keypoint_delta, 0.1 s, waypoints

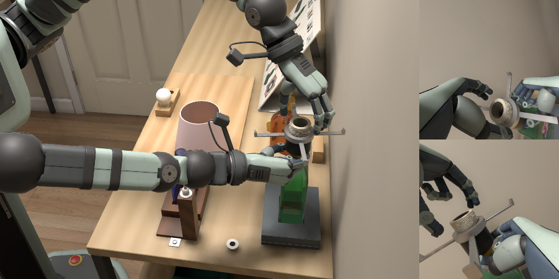R 136 557 623, 66 21 73, 74 1 -67, 15, tips 13 20 104, 13 58 105, 5 37 60, -8 34 53. L 141 482 627, 1 100 -1, -72 1 70, 62, tips 12 -1 104, 20 -77 105, 5 -76 105, -9 -35 49. Base. Camera 1545, -3 64 77, 100 5 0

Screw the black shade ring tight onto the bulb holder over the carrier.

R499502500512499491490499510t501519494i502481494m500500498r500500499 L491478515496500506505500494t500503500i500496500m501495500r500501505 B500500500
